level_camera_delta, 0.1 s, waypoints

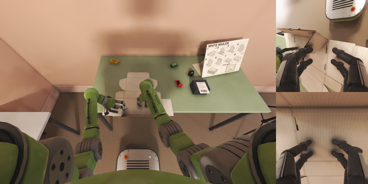R 56 804 403, 0 100 1, -100 0 -1, 53, tips 18 -34 146, 18 34 146, -18 34 147, -18 -34 147. L -135 764 340, 56 83 1, -83 56 -1, 51, tips 19 35 147, 18 -32 146, -18 -34 147, -18 34 147. Base. Head 0 57. Camera 822, 0 84 54, 100 0 0

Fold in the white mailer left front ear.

R501511496499499500508t500501500i500508501m500500500r500503500 L529504457501500499504i500496500m500501500r500500500 B500500500 E499498
